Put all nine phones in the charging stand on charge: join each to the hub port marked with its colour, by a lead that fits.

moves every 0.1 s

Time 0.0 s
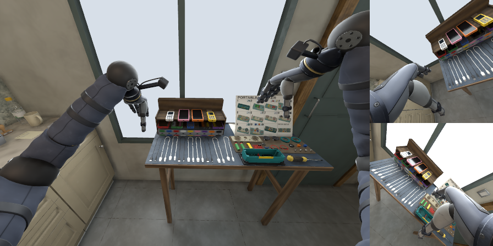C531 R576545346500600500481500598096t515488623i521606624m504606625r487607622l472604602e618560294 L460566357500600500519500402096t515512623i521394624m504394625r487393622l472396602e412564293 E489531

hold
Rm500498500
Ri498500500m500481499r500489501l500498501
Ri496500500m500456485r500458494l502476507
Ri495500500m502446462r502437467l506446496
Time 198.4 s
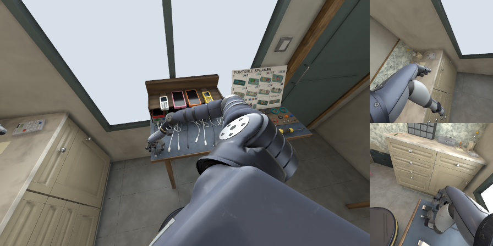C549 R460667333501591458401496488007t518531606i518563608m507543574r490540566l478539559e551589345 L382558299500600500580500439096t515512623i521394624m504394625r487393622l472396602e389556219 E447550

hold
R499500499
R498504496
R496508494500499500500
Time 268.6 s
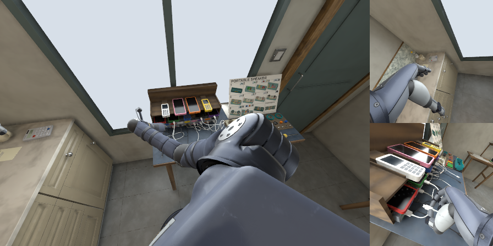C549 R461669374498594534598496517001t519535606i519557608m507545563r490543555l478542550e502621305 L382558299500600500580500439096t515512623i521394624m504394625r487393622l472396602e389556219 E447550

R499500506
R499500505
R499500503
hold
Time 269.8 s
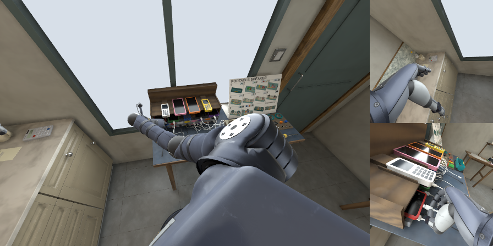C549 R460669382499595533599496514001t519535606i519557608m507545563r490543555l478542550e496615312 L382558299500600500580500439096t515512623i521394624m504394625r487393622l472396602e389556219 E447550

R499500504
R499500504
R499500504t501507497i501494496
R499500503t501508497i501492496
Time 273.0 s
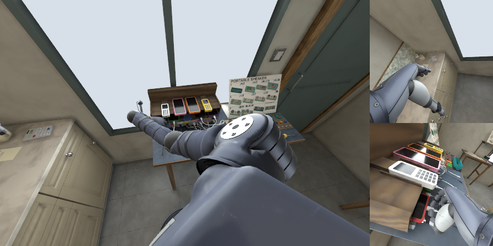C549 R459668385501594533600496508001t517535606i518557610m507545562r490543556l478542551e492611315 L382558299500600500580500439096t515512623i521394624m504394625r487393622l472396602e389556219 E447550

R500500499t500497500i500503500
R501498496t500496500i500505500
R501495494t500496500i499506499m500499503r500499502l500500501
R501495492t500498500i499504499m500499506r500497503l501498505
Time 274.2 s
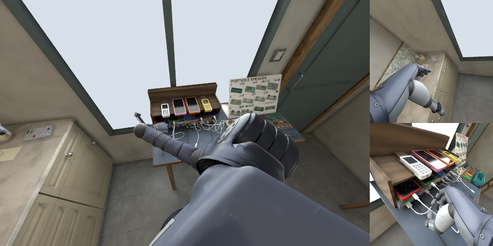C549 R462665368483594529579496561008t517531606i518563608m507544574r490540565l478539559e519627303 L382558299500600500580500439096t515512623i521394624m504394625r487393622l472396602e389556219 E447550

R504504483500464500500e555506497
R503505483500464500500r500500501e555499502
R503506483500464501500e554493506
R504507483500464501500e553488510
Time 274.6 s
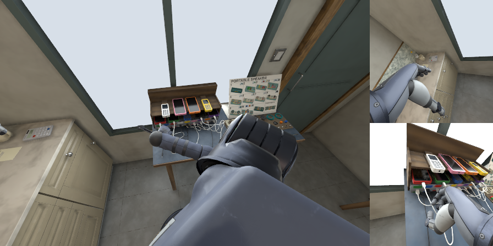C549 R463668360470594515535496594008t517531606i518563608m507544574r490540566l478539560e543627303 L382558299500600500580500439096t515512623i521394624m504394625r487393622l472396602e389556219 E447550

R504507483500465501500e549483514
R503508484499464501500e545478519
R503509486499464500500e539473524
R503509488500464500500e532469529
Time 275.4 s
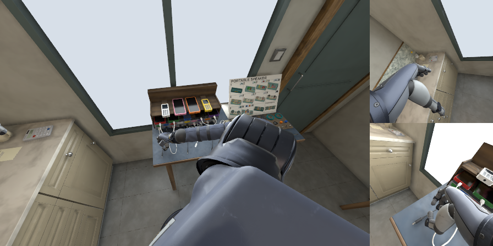C549 R465675346472594482437496577008t517531606i518563608m507544574r490540566l478539560e569603326 L382558299500600500580500439096t515512623i521394624m504394625r487393622l472396602e389556219 E447550

R502508495499469500500e488465537
R501505498500476500500e486473528
R500502501500485501500e488482519
R500502500500490501500
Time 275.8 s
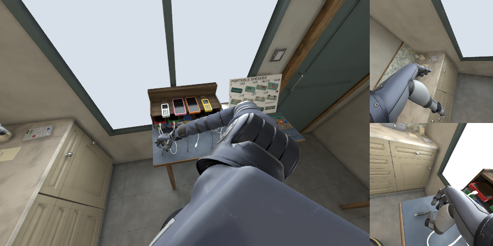C549 R466678343480594472412496548008t517531606i518563608m507544574r490540566l478539560e565591338 L382558299500600500580500439096t515512623i521394624m504394625r487393622l472396602e389556219 E447550

R500502499500491500500
R499502498499491500500
R500502499500492500500
R502503502501492499500e490491508
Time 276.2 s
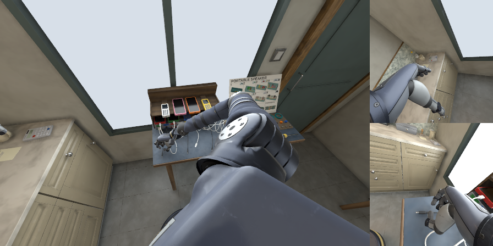C549 R466679342484594470407496536008t517531606i518563608m507544574r490540566l478539560e558585345 L382558299500600500580500439096t515512623i521394624m504394625r487393622l472396602e389556219 E447550

R501503499500489499500
R499503495500485500500
R500504494499482501500
R500505495499483501500
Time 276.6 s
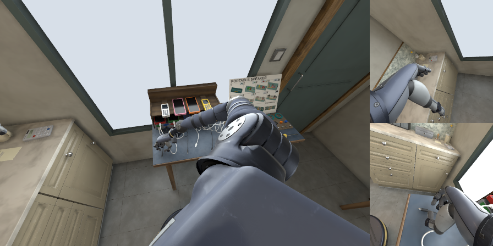C549 R467681341492594466401496514008t517531606i518563608m507544574r490540566l478539560e557589343 L382558299500600500580500439096t515512623i521394624m504394625r487393622l472396602e389556219 E447550

R499506497500486501500
R499506498500490500500
R500506499
R500504500501498500500
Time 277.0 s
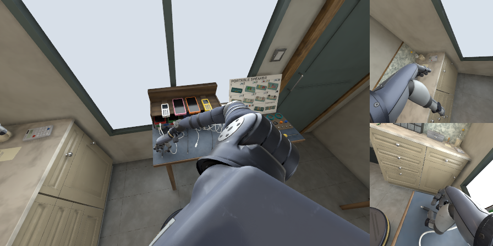C549 R467683340495594466400496502008t517531606i518563608m507544574r490540566l478539560e555594341 L382558299500600500580500439096t515512623i521394624m504394625r487393622l472396602e389556219 E447550

hold
R501501500500500500500
hold
hold
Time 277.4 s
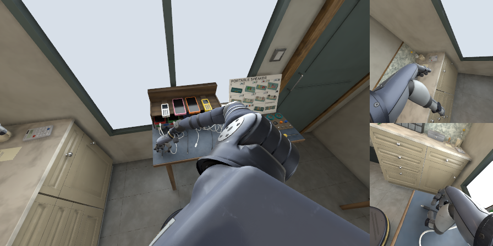C549 R467684340496594466400496501008t517531606i518563608m507544574r490540566l478539560e554594341 L382558299500600500580500439096t515512623i521394624m504394625r487393622l472396602e389556219 E447550

R497504497500498500500
R495509495500497500500
R496511497
R499511499
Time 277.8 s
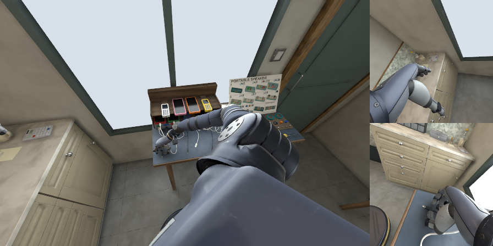C549 R465688339497594466400496499008t517531606i518563608m507544574r490540566l478539560e552597340 L382558299500600500580500439096t515512623i521394624m504394625r487393622l472396602e389556219 E447550

R500509500
R500507500
hold
hold
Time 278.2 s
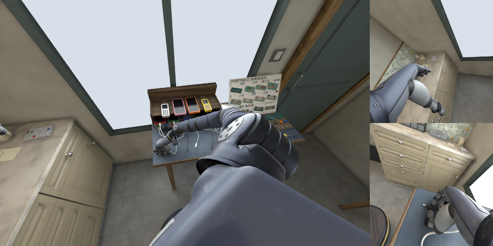C549 R465689340496594466400496499007t518532605i518563608m507544574r490540566l478539560e550599339 L382558299500600500580500439096t515512623i521394624m504394625r487393622l472396602e388556220 E447550

Rt499499502
hold
Rt499503502i501496500
Rt499504501i501495500
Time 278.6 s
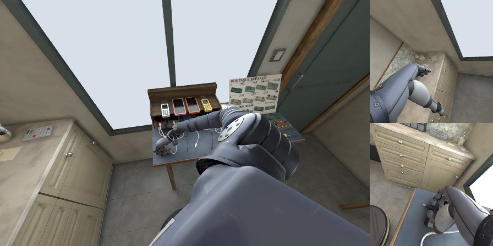C549 R465689339497594466400496499006t519532605i518562608m507544574r490540566l478539560e551599339 L382558299500600500580500439096t515512623i521394624m504394625r487393622l472396602e389556219 E447550

Ri501495500
R499504499i500495500
Rt499502501i500495500
Ri500495500
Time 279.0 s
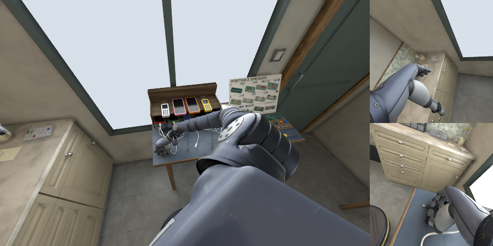C549 R465689339496594466400496499000t519535605i519555608m507544574r490540566l478539560e551599339 L382558299500600500580500439096t515512623i521394624m504394625r487393622l472396602e389556219 E447550

Rt499500500i500499499
Rt499504498i501496497m500500497r500500498l501501498
Rt500508496i502492495r500500497
Rt500508496m500500497r500500497l501500497
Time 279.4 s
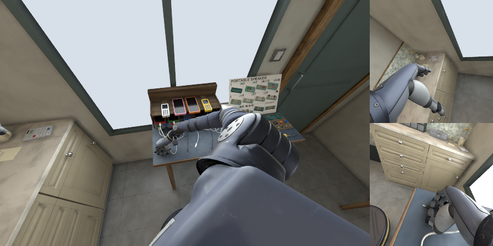C549 R465689339496594466400496499000t519536604i520555607m507544571r490540564l479540558e551599339 L382558299500600500580500439096t515512623i521394624m504394625r487393622l472396602e389556219 E447550

Rt500510496i501491495m500500497r500500497l501500497
Rm500500497r500500497
Rm500500497r500500497l500500498
Rm500500497r500500497l500500498
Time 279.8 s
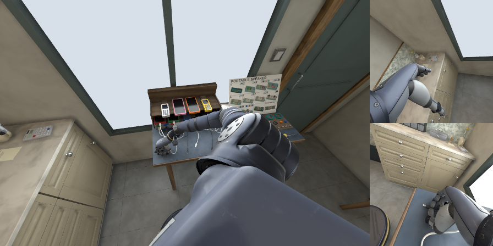C549 R465689339496594466400496499000t519536605i519554607m507544568r490540560l479540555e551599339 L382558299500600500580500439096t515512623i521394624m504394625r487393622l472396602e389556219 E447550

hold
Rm500500497r500501497l500501498
R500502500
R500501500m500500497l500501498
R500499500
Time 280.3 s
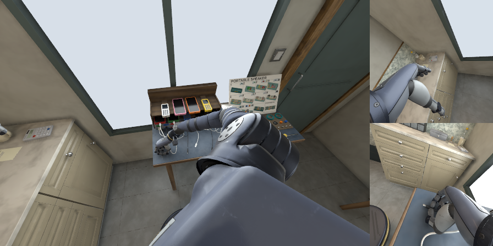C549 R465689339496594466400496499000t519536605i519554607m507544564r490541557l478541552e551599339 L382558299500600500580500439096t515512623i521394624m504394625r487393622l472396602e389556219 E447550

R500498500m500501499r500502499l500501499
R500497500t500508497i501492496
R500495500t500504498i501495498
R500494500t500503498i501496498
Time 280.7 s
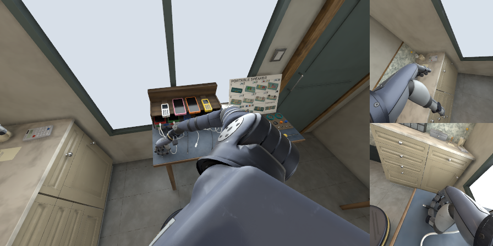C549 R465688339497594466400496499000t518537605i519555608m507545563r490542556l478542551e552598339 L382558299500600500580500439096t515512623i521394624m504394625r487393622l472396602e389556219 E447550

R500494500
R500493499500502500500
R500492500500506500500t501505498i501495498r499501500
R501489501500514499500
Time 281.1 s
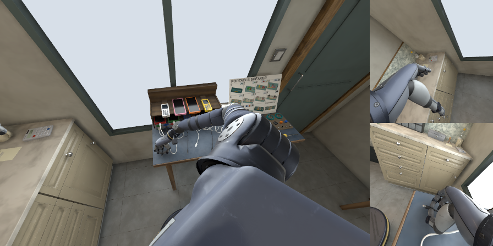C549 R465685339495594466400496503000t518536605i519554608m507545563r490543556l478542551e554595340 L382558299500600500580500439096t515512623i521394624m504394625r487393622l472396602e389556219 E447550

R501488500500521499500
R501491500500518500500e504477512
R502494500500512501500t500507497i500494497e500484509
R502497501500509500500t500506497i500495497e501489505
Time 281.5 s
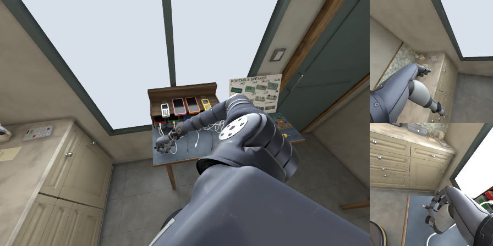C549 R465681340487594469404496528000t518536606i519554608m507545563r490543556l478542551e556587345 L382558299500600500580500439096t515512623i521394624m504394625r487393622l472396602e389556219 E447550

R501497500499508500500t501505498i501496498e503495501
R501497498499508500500
R502497500500508500500
R503497501500509500500
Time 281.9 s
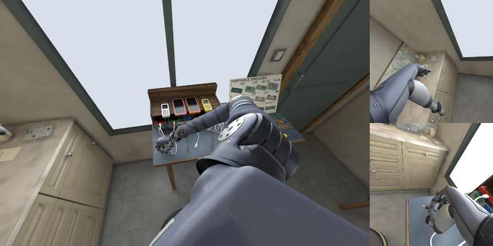C549 R466680339483594470408496539000t519536606i519554608m507545563r490543556l478542551e560588342 L382558299500600500580500439096t515512623i521394624m504394625r487393622l472396602e389556219 E447550

R502496502500510500500
R505496505500514500500
R509494508501519500500
R512493509501523500500i500495497
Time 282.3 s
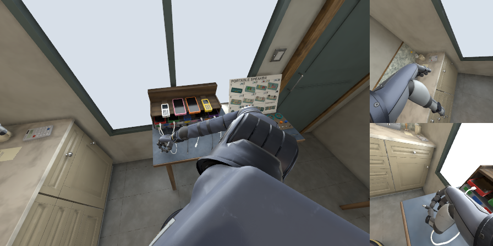C550 R468678342477594474419496558000t519536606i519554608m507545563r490543556l478542551e570596332 L382558299500600500580500439096t515512623i521394624m504394625r487393622l472396602e389556219 E447550

R515492513500527500500t501507497i501494497e522523464
R519491517500531500500t501508496i502493496e519523460
R520492518501533500500t501509495i502492495e514525457
R521493518501533500500t501510494i501491494e506526457
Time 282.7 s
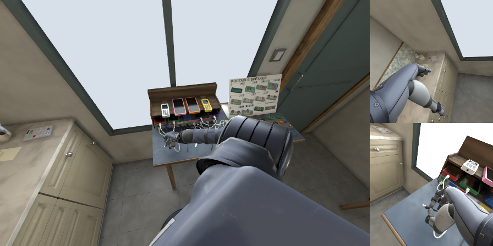C549 R476674349468594487452496588000t519536606i520554608m507545563r490543556l478542551e578606316 L382558299500600500580500439096t515512623i521394624m504394625r487393622l472396602e389556219 E447550

R520494517500532500500t501511494i500490494
R519496516500532500500
R517497515500533499500
R516496514500533499500e477526470
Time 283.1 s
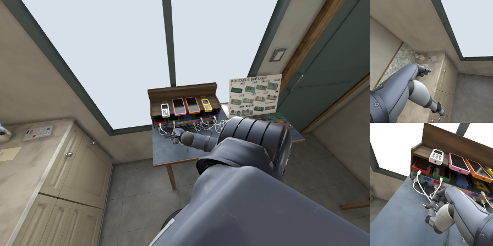C549 R484672357465594501494496600000t519536606i520554608m507545563r490543556l478542551e575617298 L382558299500600500580500439096t515512623i521394624m504394625r487393622l472396602e389556219 E447550

R516496515500532500500e474523477
R516497515500532500500e470521482
R516498515500533499500e466519487
R515498516500532499500e463516492
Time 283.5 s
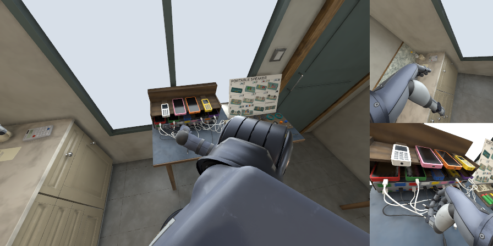C549 R493670364470594518543496590000t519536606i520554608m507545563r490543556l478542551e564625290 L382558299500600500580500439096t515512623i521394624m504394625r487393622l472396602e389556219 E447550

R515498517500532500500e462514497
R515498517500532500500e462511502
R516498517500531500500e462508507
R515498517500530500500e464505511
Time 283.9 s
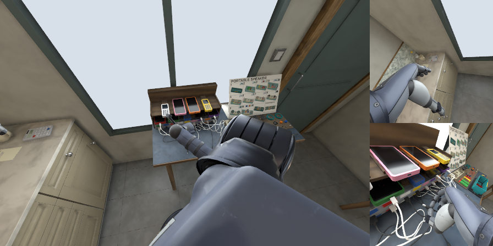C549 R503669373484594531584496554000t519537606i520554608m507545563r490543556l478542551e548630290 L382558299500600500580500439096t515512623i521394624m504394625r487393622l472396602e389556219 E447550

R513499515499527499500
R511499513499522499500
R509499511500516500500t501509495i501491495
R506499510500511500500t501506497i500494497r500500499
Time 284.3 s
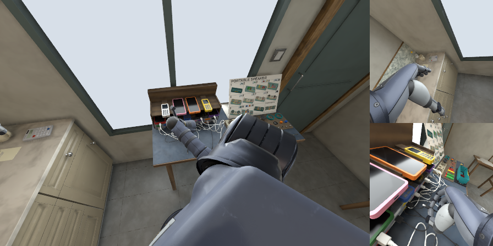C549 R509669379496594534597496522000t519536606i520554608m507545563r490543556l478542551e537631295 L382558299500600500580500439096t515512623i521394624m504394625r487393622l472396602e389556219 E447550

R503500509500506500500t501505497i500495497
R500500508500503500500
R499499506i501496498
R499499505
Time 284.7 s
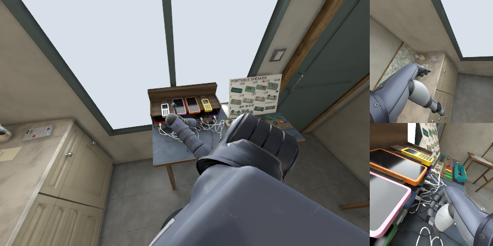C549 R509669383498594534599496516000t519536606i519554608m507545563r490543556l478542551e533630298 L382558299500600500580500439096t515512623i521394624m504394625r487393622l472396602e389556219 E447550

hold
R500500501
hold
hold
R499500508498496499500
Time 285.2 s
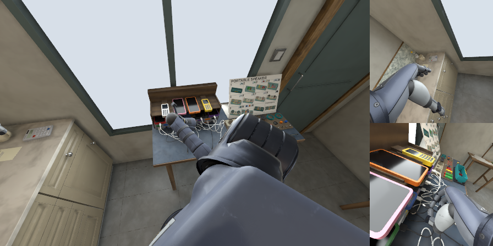C549 R509669384498594534599496516000t519536606i519554608m507545563r490543556l478542551e533630299 L382558299500600500580500439096t515512623i521394624m504394625r487393622l472396602e389556219 E447550

R499501514495493499500
R499501513
R499501509499498500500
R499499506
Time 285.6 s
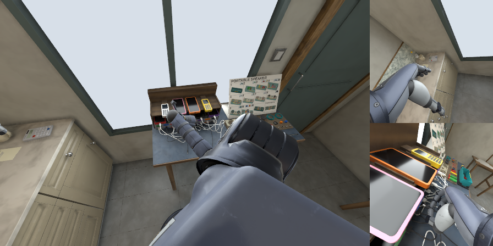C550 R509669389497595530597496523000t519536606i519554608m507545563r490543556l478542551e533628303 L382558299500600500580500439096t515512623i521394624m504394625r487393622l472396602e389556219 E447550

R499499503
R499500503
R499500503
R499500504
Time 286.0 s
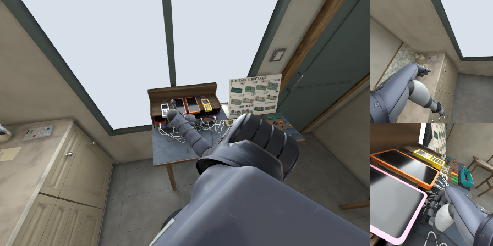C549 R508669390497595530597496523000t519536606i519554608m507545563r490543556l478542551e532628304 L382558299500600500580500439096t515512623i521394624m504394625r487393622l472396602e389556219 E447550

R499500504i501495497
R498499504t501507496i501494496
R498499505t501508496i501493496
Rt501509495i501492495
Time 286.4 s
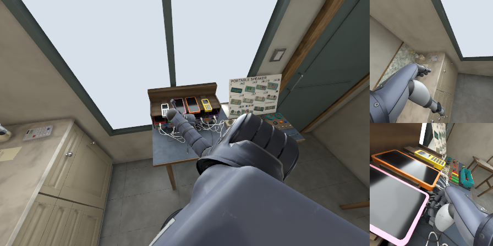C549 R508669392497595530597496523000t518537606i519555608m507545563r490543556l478542551e531627306 L382558299500600500580500439096t515512623i521394624m504394625r487393622l472396602e389556220 E447550

Rt502510494i502491495
Rt503511494i502490494
hold
hold
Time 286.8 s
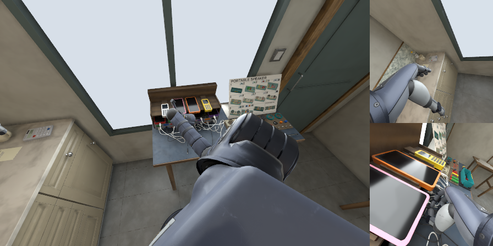C549 R508669392497595530597496523000t518537606i519555608m507545563r490543556l478542551e531627306 L382558299500600500580500439096t515512623i521394624m504394625r487393622l472396602e389556220 E447550

R499500502t502508496i501492496
R499500501t500503499i500497499
R499500500t500499500i500501500
Rt500498500i500502500
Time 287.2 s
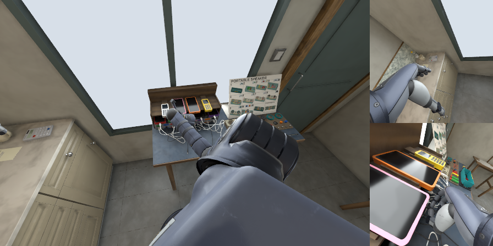C549 R508669391497595530597496523000t518536606i519556609m507545563r490543556l478542551e531627305 L382558299500600500580500439096t515512623i521394624m504394625r487393622l472396602e389556219 E447550

R500501500504502501500t500497501i500503500
R500502499508504502500t500497501
R500502498510504502500t500499500
R500501498509504501500t500501499i500502499m500499503r500498502l500499502
